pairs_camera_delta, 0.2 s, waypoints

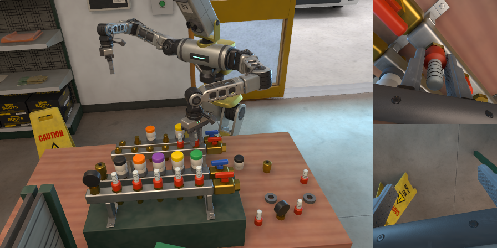R -409 -309 1740, 5 84 54, 24 51 -82, 110. L 39 71 1317, 5 84 54, -76 38 -52, 27. Base. Camera 1759, -5 -84 -54

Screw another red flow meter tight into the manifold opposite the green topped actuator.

R: position x=+0 y=+0 z=+0 | L: position x=+0 y=+2 z=+1 rotation rx=+1.2 ry=+19.3 rz=+12.4 grip=-27 | base forward=+0 left=+0 turn_left=+0.0
